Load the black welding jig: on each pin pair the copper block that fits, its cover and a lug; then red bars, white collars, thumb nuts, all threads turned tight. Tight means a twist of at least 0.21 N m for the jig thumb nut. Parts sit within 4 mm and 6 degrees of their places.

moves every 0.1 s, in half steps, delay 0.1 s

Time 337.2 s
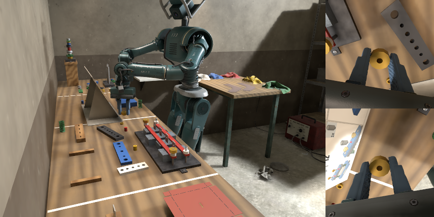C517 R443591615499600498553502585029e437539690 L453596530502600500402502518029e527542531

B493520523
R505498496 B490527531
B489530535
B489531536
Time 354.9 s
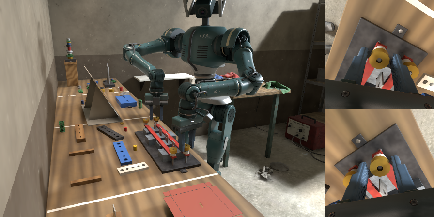C517 R492602537500600500600500500037e455526598 L522605457501600501418501442037e587546494

hold
R500500500500508500463 L500500500500508500463
R500500500500522500500 L500500500500520500500
R500500500500558500500 L500500500500550500500
R500500500498592499500 L498500499499580502500
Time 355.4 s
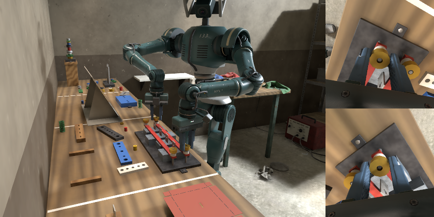C517 R492602537500600500600500493029e455526598 L522605457501600501415501448029e587546494

R500500500498612499500 L498500499499596502500
R500500500498616499500 L500500500500598500500e504484493
R500502500500616500500 L500500500500598500500
R500502500498616499500 L500500500499598502500
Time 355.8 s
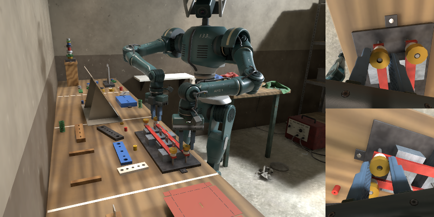C517 R492602537500600500570500428029e455528598 L522605457501600501400500507029e587544493

R500502500498616499500 L500500500499600502500
R500502500498616499500 L500500500500600500500
R501502498498616499500 L500502500500598500500
R501502498498616499500 L500502500499598502500
